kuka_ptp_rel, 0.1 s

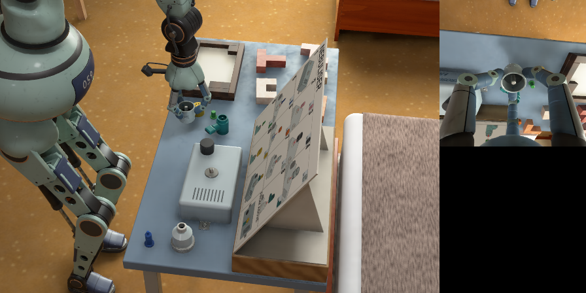R joints 9 33 128 5 13 -81, 349 -62 78, -1 0 -100, 39 92 0, 37, tips 0 -25 145, 24 13 146, -23 13 145. Torso joints 288. Base. Camera 690 -1359 1237, -14 71 -69, 98 18 -1

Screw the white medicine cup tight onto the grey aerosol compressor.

PTP_REL {A1 2.92, A2 -0.83, A3 -0.70, A4 0.71, A5 1.61, A6 -9.23}
GRIP(22.1)
SET_middle({middle_x 0.0, middle_y 1.0, middle_z 1.0})
